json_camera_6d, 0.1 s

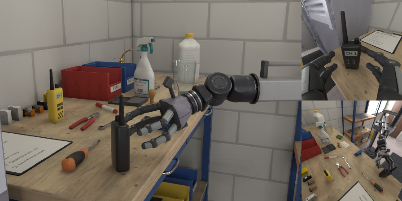R -35 75 803, -85 43 -32, -44 -22 87, 80, tips 19 -49 146, 18 47 147, -18 47 147, -18 -47 147. Camera 1256, 1 -97 -24
{"arm": {"position": [-0.035, 0.075, 0.803], "rotation": [-0.300, -0.876, -0.378, -0.439, -0.225, 0.870], "gripper": 0.080, "thumb": [0.019, -0.049, 0.146], "index": [0.018, 0.047, 0.147], "middle": [-0.018, 0.047, 0.147], "ring": [-0.018, -0.047, 0.147]}}

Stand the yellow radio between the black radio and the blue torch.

{"arm": {"position": [-0.022, 0.070, 0.817], "rotation": [-0.301, -0.881, -0.365, -0.424, -0.219, 0.879], "gripper": 0.088, "thumb": [0.019, -0.053, 0.146], "index": [0.018, 0.052, 0.146], "middle": [-0.018, 0.052, 0.146], "ring": [-0.018, -0.052, 0.146]}}
